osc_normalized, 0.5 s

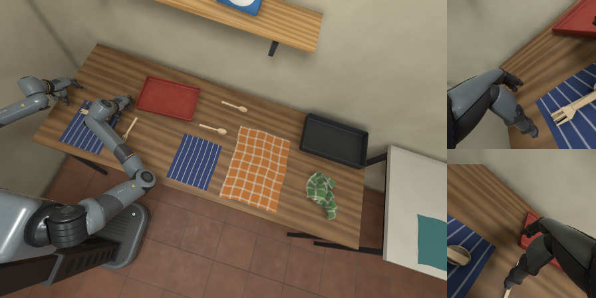R 624 -65 86, 1 0 -100, 100 -6 1, 96, tips 17 -13 122, 29 102 125, 6 107 125, -13 40 66. L 632 202 87, 0 -1 -100, -100 7 0, 92, tips 17 10 123, 29 -102 125, 6 -96 126, -13 -40 66. Base. Camera 168 -585 1146, 35 -2 -94, 24 -96 11

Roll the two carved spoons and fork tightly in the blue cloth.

[-0.001, 0.014, -0.010, 0.000, 0.000, 0.000, -0.76, 0.001, 0.065, 0.012, -0.012, -0.081, 0.013, 0.000, -0.068, 0.000, 0.000, 0.000, 0.000, -0.001, -0.006, -0.007, 0.000, 0.000, 0.000, -0.69, -0.001, -0.066, 0.008, -0.005, 0.081, 0.002, 0.000, 0.058, -0.004, 0.000, 0.000, 0.000, 0.000, 0.000, 0.000]
